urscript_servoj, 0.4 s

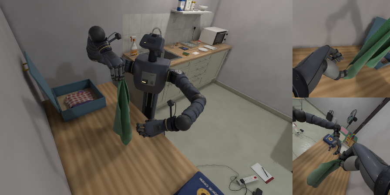R joints 123 23 -78 59 122 -85 -10, 550 -54 1323, -3 14 -99, 49 87 11, 0, tips 14 43 124, 22 52 126, 2 50 125, -13 47 121, -27 49 110. L joints 92 33 -76 55 137 -75 0, 621 104 1117, -50 -61 -61, -77 64 0, 37, tips 15 -21 125, 20 -73 126, 4 -73 125, -13 -73 121, -28 -75 109. Torso joints 640. Base. Camera 1109 212 1690, -77 -17 -62, -28 96 9
servoj([2.1514, 0.4032, -1.3572, 1.0227, 2.1269, -1.4911, -0.1783]) # right
rq_move(255) # right
set_thumb([0.014, 0.043, 0.124]) # right
set_index([0.022, 0.052, 0.126]) # right
set_middle([0.002, 0.050, 0.125]) # right
set_ring([-0.013, 0.047, 0.121]) # right
set_little([-0.027, 0.049, 0.110]) # right
servoj([1.6080, 0.5787, -1.3297, 0.9680, 2.3958, -1.3144, -0.0058]) # left
rq_move(157) # left
set_thumb([0.015, -0.021, 0.125]) # left
set_index([0.020, -0.073, 0.126]) # left
set_middle([0.004, -0.073, 0.125]) # left
set_ring([-0.013, -0.073, 0.121]) # left
set_little([-0.028, -0.075, 0.109]) # left
set_torso([0.640])
set_base([0.000, 0.000, 0.0000])

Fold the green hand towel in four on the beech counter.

servoj([2.1660, 0.3882, -1.3687, 1.0176, 2.1596, -1.5147, -0.3112]) # right
rq_move(254) # right
set_thumb([0.021, 0.085, 0.098]) # right
set_index([0.018, 0.025, 0.112]) # right
set_middle([0.005, 0.039, 0.118]) # right
set_ring([-0.013, 0.048, 0.121]) # right
set_little([-0.027, 0.050, 0.110]) # right
servoj([1.6073, 0.5644, -1.3236, 0.9433, 2.4033, -1.3495, -0.0298]) # left
set_thumb([0.015, -0.020, 0.125]) # left
set_index([0.021, -0.073, 0.126]) # left
set_base([0.000, 0.000, -0.0003])
